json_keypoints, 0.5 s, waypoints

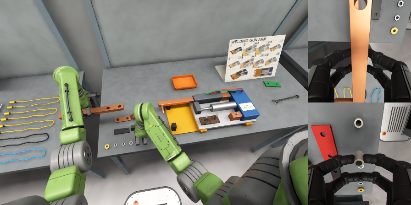R 424 22 49, -1 16 -99, -100 -1 1, 10, tips 18 -14 130, 18 12 131, -18 7 128, -18 -5 128. L 561 262 160, 0 0 -100, -100 -1 0, 23, tips 19 19 146, 18 -20 146, -18 -20 146, -18 20 146. Base. Head -9 54. Camera 110 -8 813, 57 -9 -82, -15 -99 0
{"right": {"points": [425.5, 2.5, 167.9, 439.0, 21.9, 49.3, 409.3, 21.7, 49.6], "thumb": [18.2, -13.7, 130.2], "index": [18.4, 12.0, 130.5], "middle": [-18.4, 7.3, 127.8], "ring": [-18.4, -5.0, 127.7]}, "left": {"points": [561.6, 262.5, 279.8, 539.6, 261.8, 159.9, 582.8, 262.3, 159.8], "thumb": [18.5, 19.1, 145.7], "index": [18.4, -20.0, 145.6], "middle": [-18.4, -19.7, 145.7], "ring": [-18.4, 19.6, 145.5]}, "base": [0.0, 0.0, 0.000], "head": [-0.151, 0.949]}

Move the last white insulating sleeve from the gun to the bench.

{"right": {"points": [422.6, 13.9, 121.3, 432.2, 34.2, 3.0, 412.2, 34.1, 3.0], "thumb": [18.3, -7.4, 126.7], "index": [18.4, 2.9, 124.9], "middle": [-18.4, 4.2, 125.0], "ring": [-18.4, -0.3, 125.2]}, "left": {"points": [560.2, 261.3, 285.9, 546.0, 261.7, 165.9, 574.6, 261.8, 165.9], "thumb": [18.5, -8.1, 131.4], "index": [18.4, 17.9, 123.9], "middle": [-18.4, 17.4, 124.6], "ring": [-18.4, -17.1, 124.6]}, "base": [0.1, 0.6, 0.000], "head": [-0.146, 0.949]}
